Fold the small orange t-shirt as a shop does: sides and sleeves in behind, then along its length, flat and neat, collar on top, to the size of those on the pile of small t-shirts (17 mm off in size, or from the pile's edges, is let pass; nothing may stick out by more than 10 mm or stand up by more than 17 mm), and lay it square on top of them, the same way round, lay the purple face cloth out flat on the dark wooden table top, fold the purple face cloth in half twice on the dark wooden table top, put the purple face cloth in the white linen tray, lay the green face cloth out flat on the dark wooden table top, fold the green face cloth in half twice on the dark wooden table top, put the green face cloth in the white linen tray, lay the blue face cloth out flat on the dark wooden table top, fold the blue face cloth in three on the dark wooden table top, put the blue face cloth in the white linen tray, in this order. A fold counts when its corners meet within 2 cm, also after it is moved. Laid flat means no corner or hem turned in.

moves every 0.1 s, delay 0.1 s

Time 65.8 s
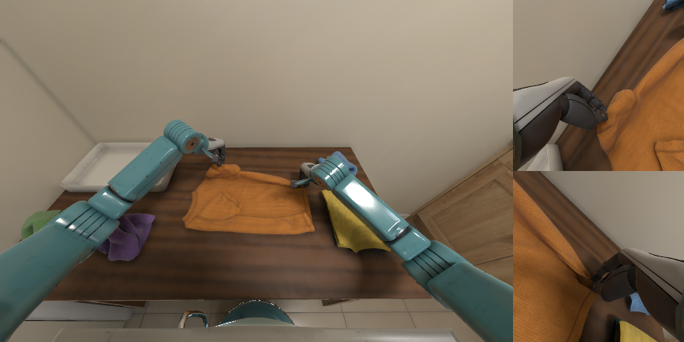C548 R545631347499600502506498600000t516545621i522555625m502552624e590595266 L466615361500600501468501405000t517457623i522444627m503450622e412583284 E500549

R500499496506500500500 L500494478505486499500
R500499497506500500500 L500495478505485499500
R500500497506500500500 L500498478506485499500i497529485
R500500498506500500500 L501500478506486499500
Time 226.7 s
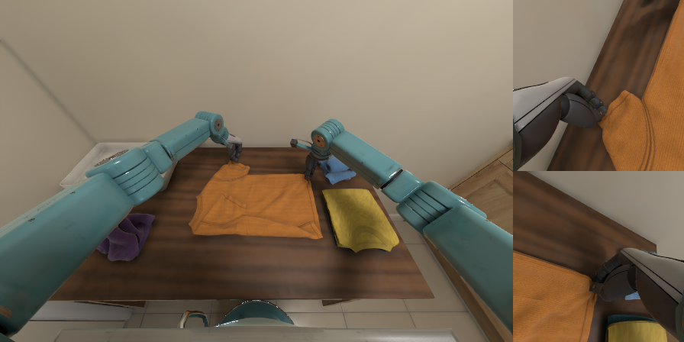C548 R550627356484593466540538584000t516543623i521554626m503550623e587574288 L477626378491599486446483417000t516449620i522445625m504454621e439561301 E500549

R500500500 L498500500504500498500t499514502i499496499m500486503
L497499499505500497500t498526504i500487501m499481504
L497500499505500497500t498525504i501487502m500484504
L498500499505500497500t499515502i500491502m500491502
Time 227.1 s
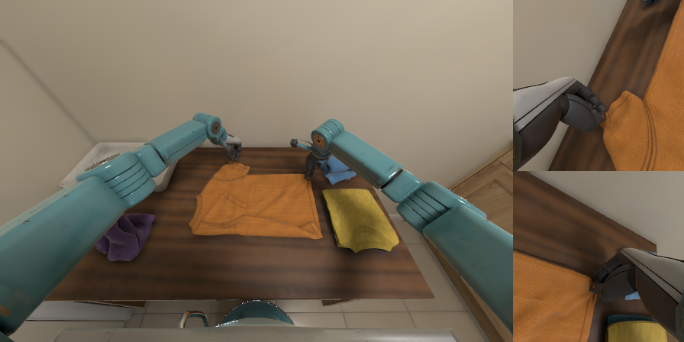C548 R550627356484593466540538584000t516543623i521554626m503550623e587574288 L476626378494599491446490416013t515466622i522437625m504438624e432564300 E500549

L499499499505500496500i500497500
L497499499504500496500
L497499500504500497500t501500501
Li500501500
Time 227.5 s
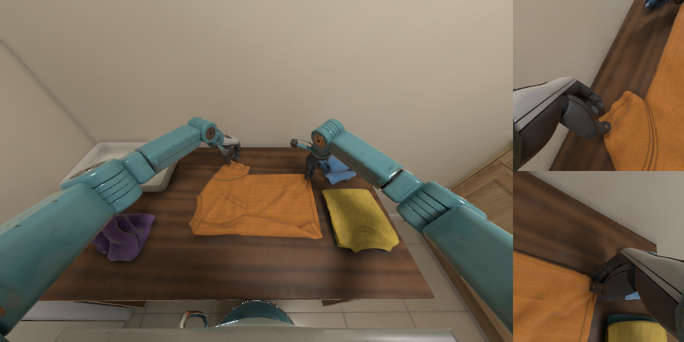C548 R550627356484593466540538584000t516543623i521554626m503550623e587574288 L476626378499600498446498416028t514475623i522431626m504433626e426567298 E500549

L500500500501500499500
Li499501500
Lt500499500i499501499
hold
hold
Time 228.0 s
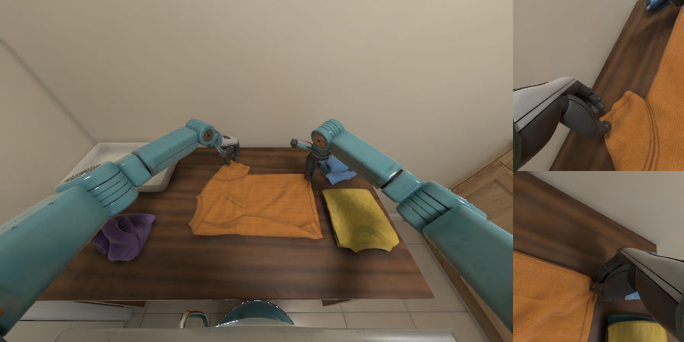C548 R550627356484593466540538584000t516543623i521554626m503550623e587574288 L475626378500600500446500416026t515474624i521433625m504433626e425567298 E500549

L500502500
L500504500
L500507500
L500509500
L500510500
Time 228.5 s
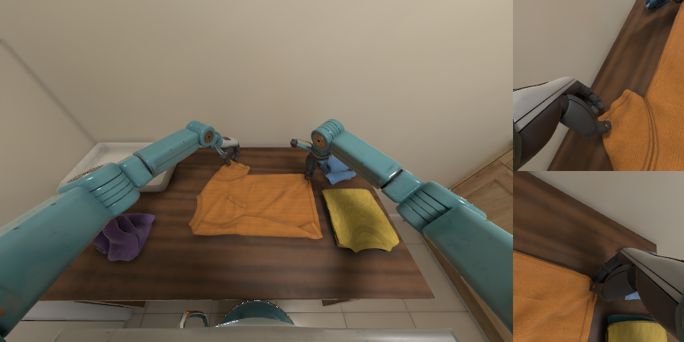C548 R550627356484593466540538584000t516543623i521554626m503550623e587574288 L475628378500600500446500416026t515474624i521433625m504433626e426568297 E500549

L500509500
L500508500
L500506500
hold
